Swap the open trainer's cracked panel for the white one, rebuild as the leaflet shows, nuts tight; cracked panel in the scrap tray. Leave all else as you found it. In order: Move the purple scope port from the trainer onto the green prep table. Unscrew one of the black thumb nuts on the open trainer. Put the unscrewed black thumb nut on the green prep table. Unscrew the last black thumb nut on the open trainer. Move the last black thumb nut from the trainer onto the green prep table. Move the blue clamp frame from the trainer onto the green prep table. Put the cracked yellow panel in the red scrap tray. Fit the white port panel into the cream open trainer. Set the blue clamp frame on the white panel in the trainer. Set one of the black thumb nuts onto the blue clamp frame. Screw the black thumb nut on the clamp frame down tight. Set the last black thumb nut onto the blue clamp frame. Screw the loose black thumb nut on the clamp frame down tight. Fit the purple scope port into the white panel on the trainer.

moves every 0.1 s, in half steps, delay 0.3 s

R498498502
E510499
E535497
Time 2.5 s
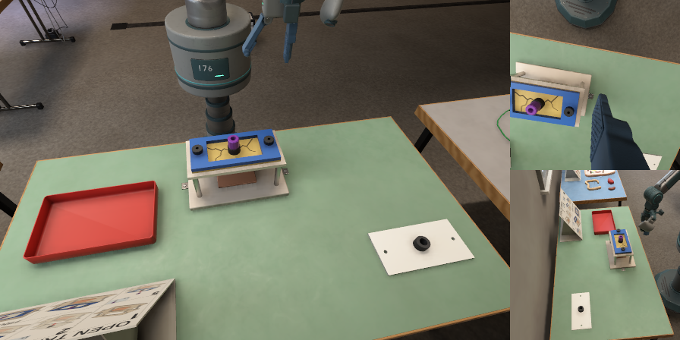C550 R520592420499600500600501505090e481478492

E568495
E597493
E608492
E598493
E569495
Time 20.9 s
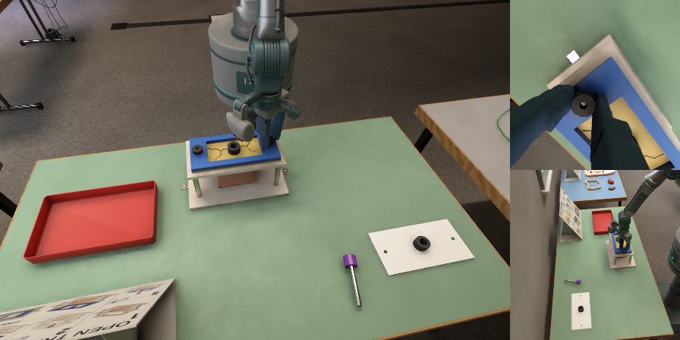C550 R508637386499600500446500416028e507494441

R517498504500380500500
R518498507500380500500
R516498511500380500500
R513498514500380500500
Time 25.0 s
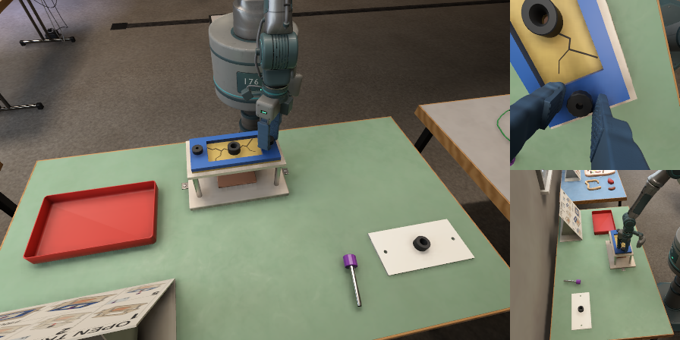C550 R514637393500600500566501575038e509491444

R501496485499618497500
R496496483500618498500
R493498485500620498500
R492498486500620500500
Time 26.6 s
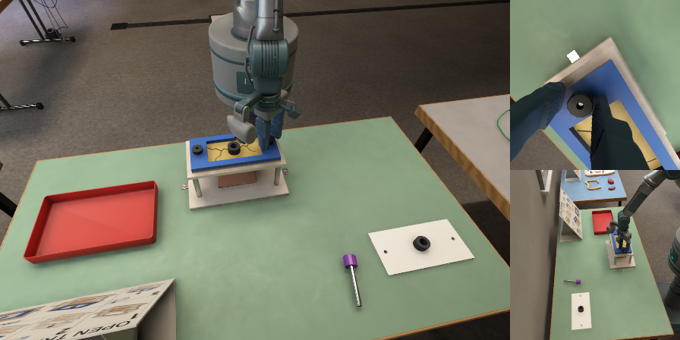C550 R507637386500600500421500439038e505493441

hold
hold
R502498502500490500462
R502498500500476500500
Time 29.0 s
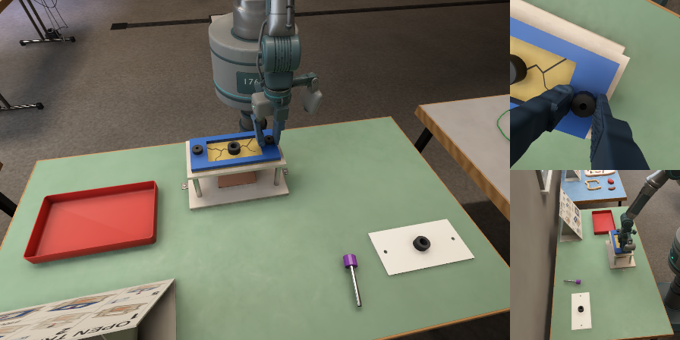C550 R514637391500600500589500547028e509492443

R485498507499382503500
R484498504499382503500
R484498500498380502500
R484498497498380504500
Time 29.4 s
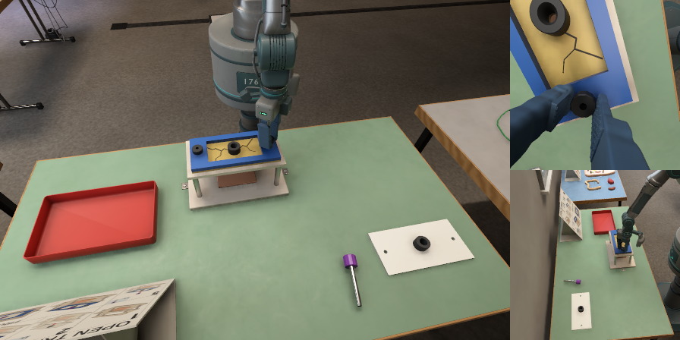C550 R512637393501600500525500597028e507491444

R487498494497380503500
R489496492496382503500
R490496490497380500500
R494496489497388500500
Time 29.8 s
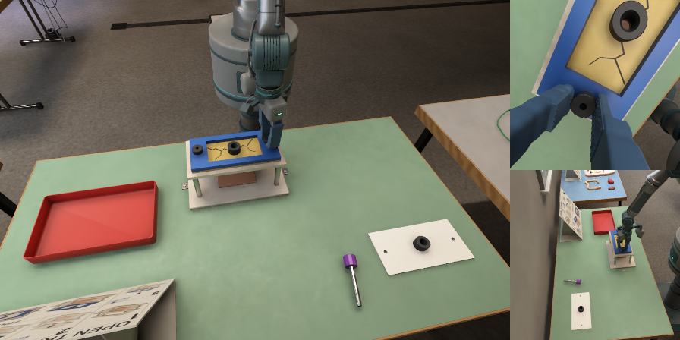C550 R509637392500600501445499584028e506491443

R496496493498426501500
hold
hold
hold
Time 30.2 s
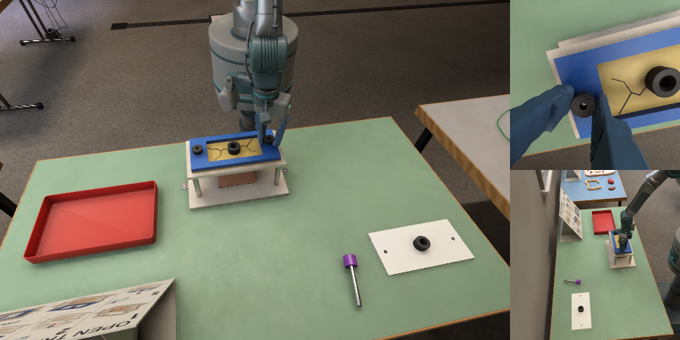C550 R507636390500600501402500519028e506492442

R498498502498508500510
R497498505498522500500
R498498510498558498500
R501498516500596498500
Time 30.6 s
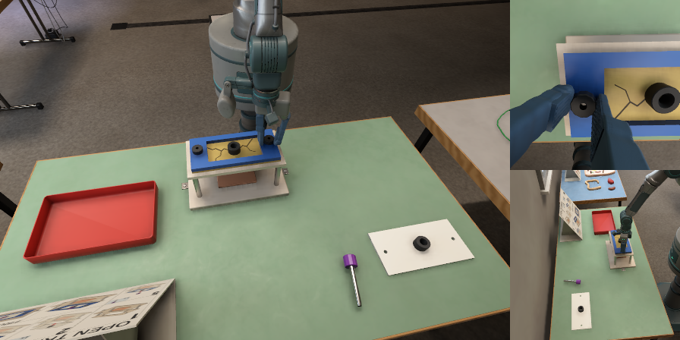C550 R507636390500600501401499514028e506492443

R506498519500616500500
R511498515500620500500
R515498511500620500500
R518498509501620498500
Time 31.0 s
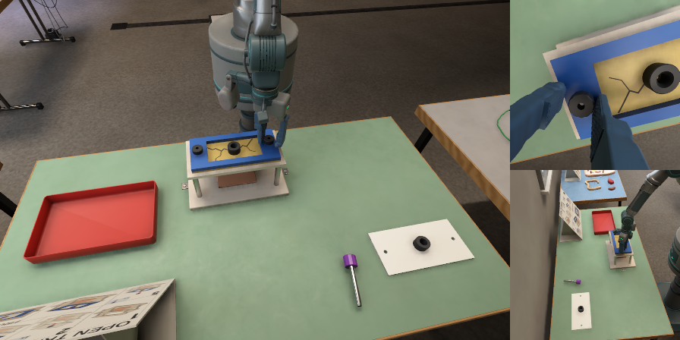C550 R507636392500600500418500558038e506491444

R519498507501620498500
R518498502500620498500
R516498498500620498500
R517498495500618498500
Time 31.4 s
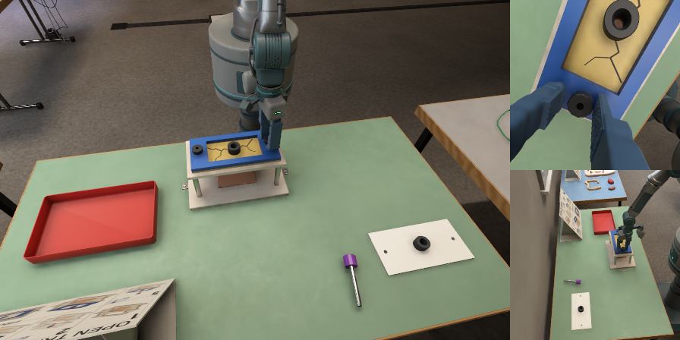C550 R510636394500600500488500599038e508491444

R513498490499620498500
R511498488500620500500
R508496486501620499500
R507496485501618498500
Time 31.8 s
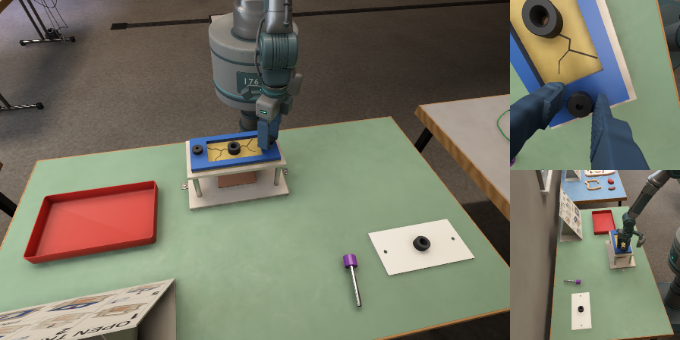C550 R514637393500600500565500576038e509491444

R502496484499620497500
R498498484498620500500
R493498487500620500500
R490498486500618500500
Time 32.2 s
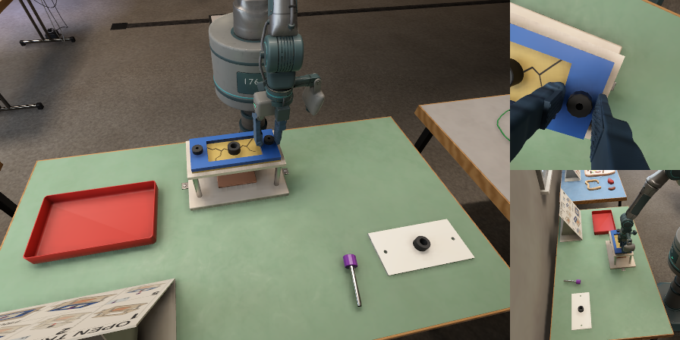C550 R515636389500600501600500502038e510493442

R487498489499620498500
R485498492499620498500
R484496495498620499500
R481496498500618500500
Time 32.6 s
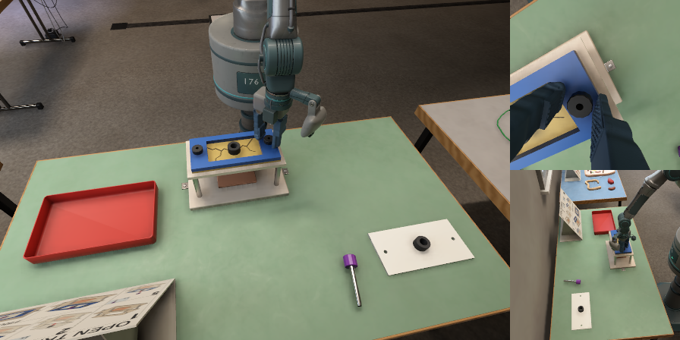C550 R514636386500600501569501427038e509494441

R481498502500618500500
R482498505500620500500
R483498509500620500500
R486496512500620500500
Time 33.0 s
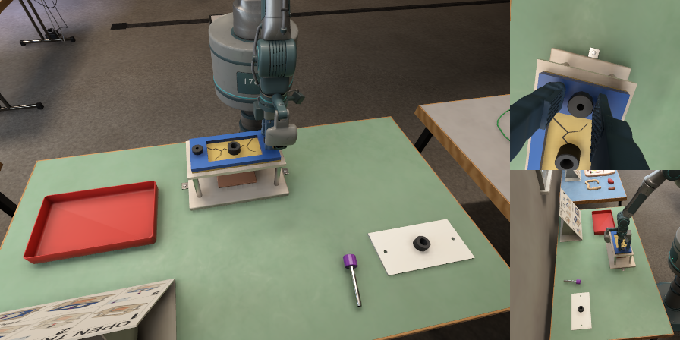C550 R510636385500600500492500400038e507494441

R491498518500618500500
R496498518500612500500
R499498513500574500500
hold
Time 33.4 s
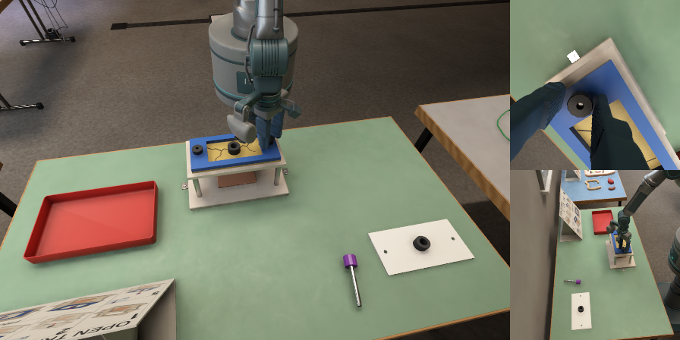C550 R507636387500600500421500439038e505493442

hold
R502498502
hold
hold
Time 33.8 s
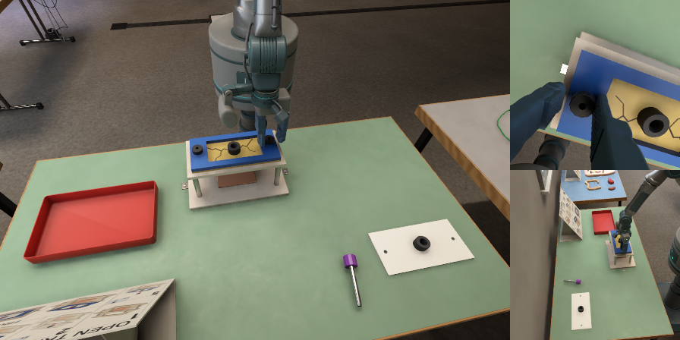C550 R507636389500600500402500478038e505492442

R502498500500492500462
R502498500500478500500
R505498495500442500500
R509498492500406500500
R510498491500384500500
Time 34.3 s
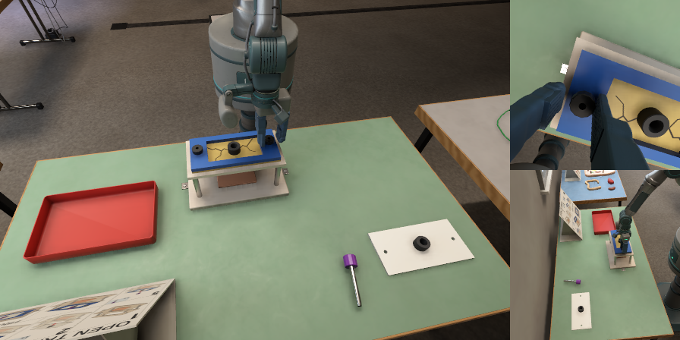C550 R507636388500600500403500474035e505492442

R513498492500380500500
R514498495500380500500
R515498498500380500500
R516498503500380500500
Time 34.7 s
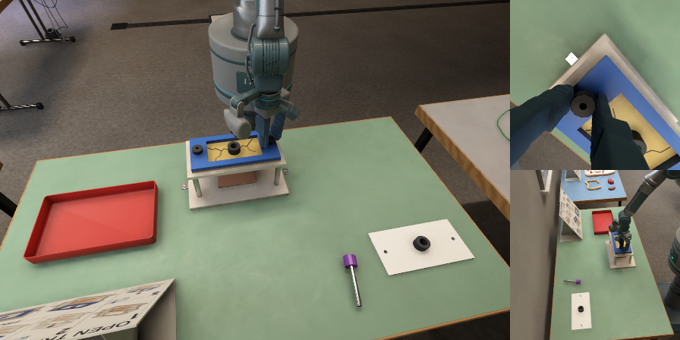C550 R508636387500600500439500421028e506493441

R517498504500382500500
R516498507500382500500
R514498510501380498500
R513498514501380498500
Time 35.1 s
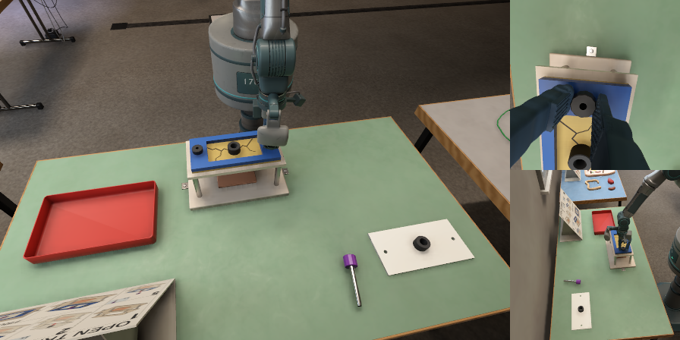C550 R511636386499600500517500402028e508494441

R510498516500380500500
R506498518500380500500
R504498518500382500500
R500498518502382500500
